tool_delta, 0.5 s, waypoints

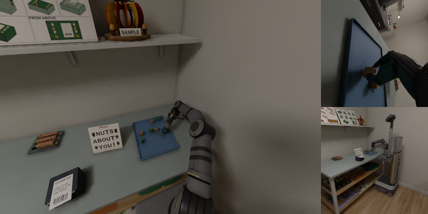R 21 637 535, -41 90 11, -43 -9 -90, 10, tips 13 24 104, 13 57 105, 6 36 58. Base. Camera 676, 0 62 79, 100 0 0

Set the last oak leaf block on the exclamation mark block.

R458508463508506519490t501507498i501492498m500500496 B500499500
